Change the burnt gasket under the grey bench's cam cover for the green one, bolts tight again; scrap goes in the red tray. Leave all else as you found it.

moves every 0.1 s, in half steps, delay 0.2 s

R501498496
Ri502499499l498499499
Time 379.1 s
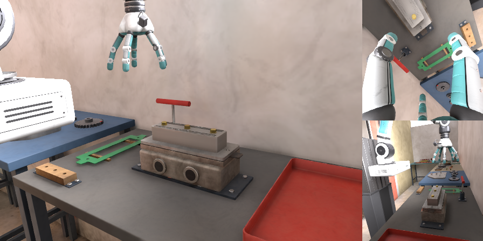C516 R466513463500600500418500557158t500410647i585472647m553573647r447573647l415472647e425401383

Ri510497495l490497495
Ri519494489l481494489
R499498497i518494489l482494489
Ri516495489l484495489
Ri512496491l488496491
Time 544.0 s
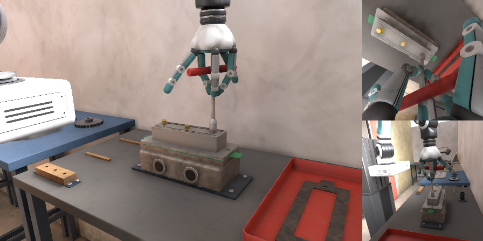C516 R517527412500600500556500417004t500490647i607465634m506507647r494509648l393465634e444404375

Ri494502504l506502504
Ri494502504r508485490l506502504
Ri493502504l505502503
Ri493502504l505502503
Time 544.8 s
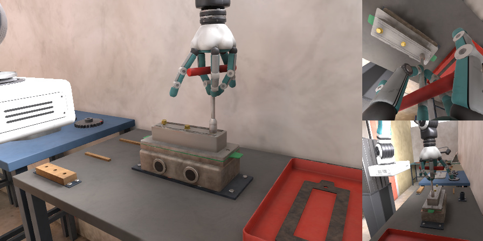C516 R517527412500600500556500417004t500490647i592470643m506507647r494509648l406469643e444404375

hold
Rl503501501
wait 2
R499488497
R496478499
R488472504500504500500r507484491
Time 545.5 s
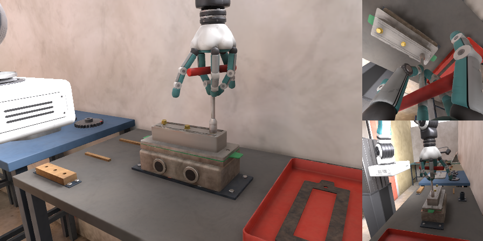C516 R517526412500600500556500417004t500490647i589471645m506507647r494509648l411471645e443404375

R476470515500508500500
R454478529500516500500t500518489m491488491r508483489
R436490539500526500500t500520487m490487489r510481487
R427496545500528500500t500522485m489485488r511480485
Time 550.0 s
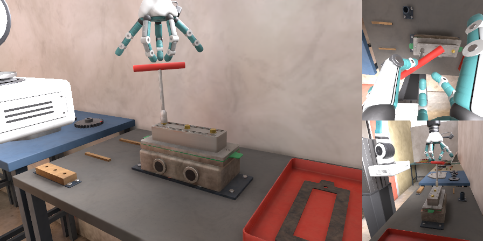C516 R484506434500600500509500400044t500470647i612464630m517524646r482524647l388464630e422398369

R499498502t500502500m500499500r501499500
R497498528t500505500m498496500r503496500
R495502557t500508500m496494500r505493500
R496514560t500510500m494492500r506491500
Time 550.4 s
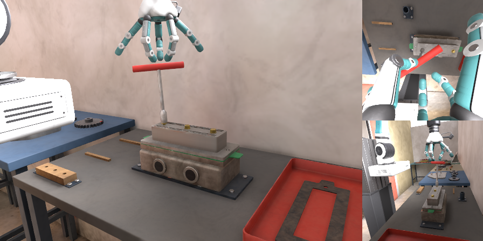C516 R484506435500600500509500400044t500470647i612464629m517524646r482524647l387464629e422398369

R501526545t500511500m493491500r507490500
R519522513t500505500m494492500r503495500
R535512485502498501500t500505500m497496500r504495499
R537504466502482501500t500501499m500499499r501498499
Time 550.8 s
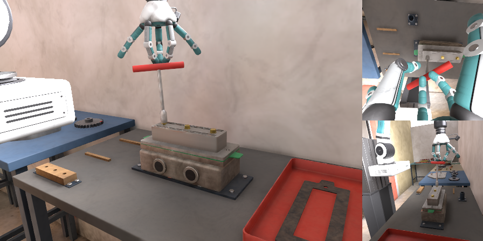C516 R484510447500600500509500400024t500481647i612464629m512517647r488516647l387464629e427400376

R534500457501466498500t500507497i500500501m498497498r504495497l502500502
R526498443501460498500t500512493i498500502m494492494r507491494l504501504
R515498433500458500500t500516490i494502505m491488492r509488491l506502505
R486498432500458500500i494502505l506502505
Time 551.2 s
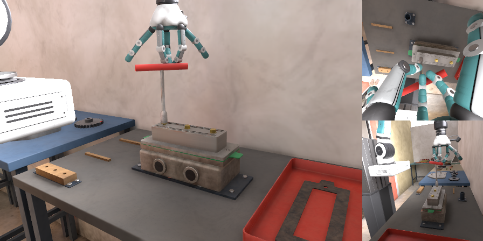C516 R491511441500600500522500402013t500486646i613464629m509512646r491511646l387464629e429400376

R456500436500458500500t500492505i503499498m502504504r497506504l497499497
R434500464498458499500t500493504i503499498m502505503r499505503l497499497
R425498502498458499500i498500501m501504502l500500501
R438500540500458500500t500496503i502499498m500502501r499503502l497499497
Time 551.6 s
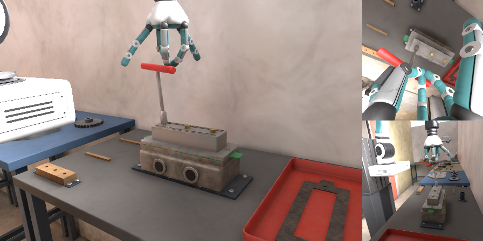C516 R489511427500600501552501414000t500494642i609465633m507507643r494505643l393465634e423398368

R463500563500460500500t500496503m500501501
R503500571499460502500
R538500566499458502500i501500499
R566500536502458501500
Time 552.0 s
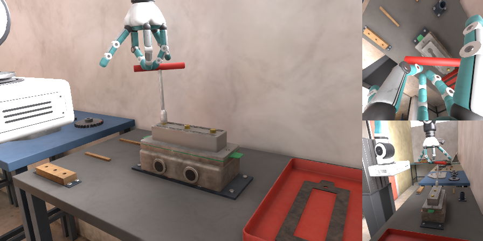C516 R476511434501600500576499435010t500487646i612464630m508511646r492510646l389464631e419397367

R578500502502458501500
R566500462502460501500t500501500
R542498434501460498500
R502498422501458498500r499502501
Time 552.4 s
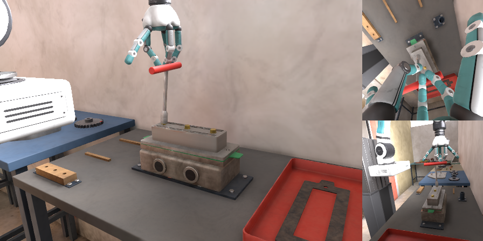C516 R488512442500600500593500463011t500485647i612463629m508511646r492510646l387463629e428400376

R465498429500458500500
R439500458500458500500
R425502489498458499500t500498500
R435500530498458499500t500499500
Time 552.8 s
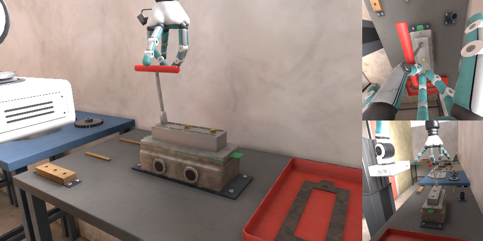C516 R490511428500600501600500494011t500487647i612463629m508511646r492511647l387463629e424398369

R454498560500458500500
R492500571499458502500
R529500569499460502500
R561502544501460503500r501500500
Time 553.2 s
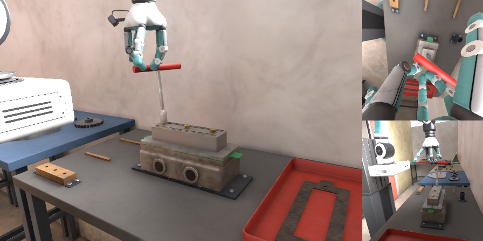C516 R476512433501600500597499526011t500486647i612463629m506512646r491511647l387463629e419397366

R576500512502458501500m502501501
R570498469503458499500m501501501
R549498439501458498500
R512498424500458500500
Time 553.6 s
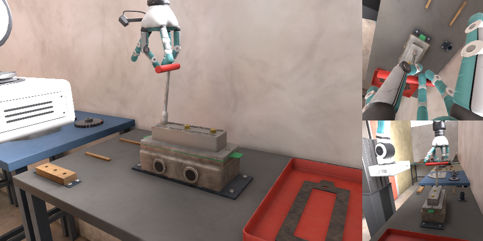C516 R487512443500600500583500555011t500486647i612463629m508511646r492510646l387463629e428400376

R475500426500458500500
R446500449501460498500
R428498481499460497500
R430500520498458499500
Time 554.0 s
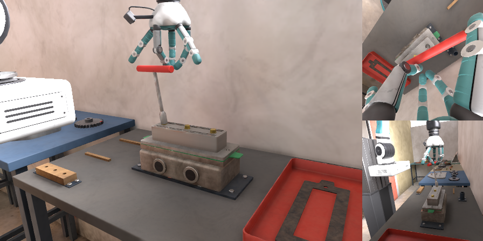C516 R490512429500600501561500579012t500487646i612463629m509512647r492511647l387463629e425398370

R446500551499458502500
R482502570499458502500m503499500
R519500574499458502500
R554500552499458502500
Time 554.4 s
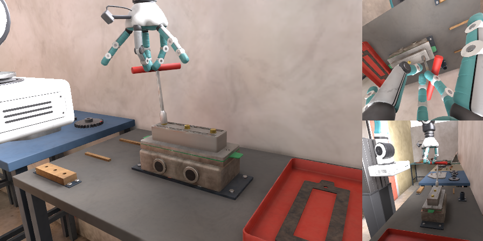C516 R476512431501600500534499594011t500486647i612463629m507511647r492511647l387463629e418397366

R574500519502460501500
R573500479502460501500r499501500
R557498446501458498500
R524498426501458498500
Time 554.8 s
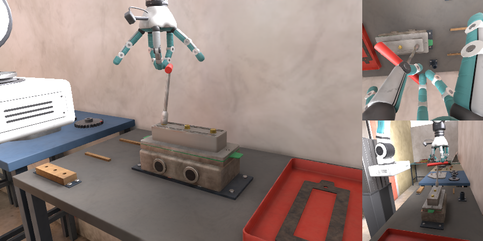C516 R486512443500600500502500600011t500486647i612463629m508511646r493511646l387463629e428400376

R484498423500458500500
R450498443501458498500
R429500471501458498500
R426500512498458499500
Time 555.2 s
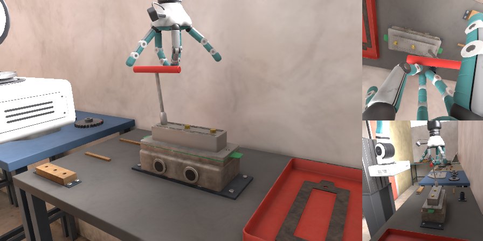C516 R491512429500600500470500595012t500486647i612463629m508511646r492511646l387463629e426398371

R436502544497458501500
R469500559499458502500
R498500561499460502500
R517500550500460500500r500501501
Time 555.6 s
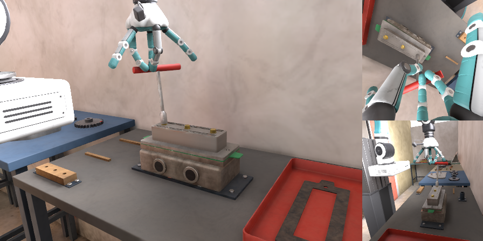C516 R476512431501600500441500581011t500486647i612463629m508511646r492510646l387463629e418397366

R524500534502458501500
R523498519502458501500
R518498508502462501500
R510498501502476501500
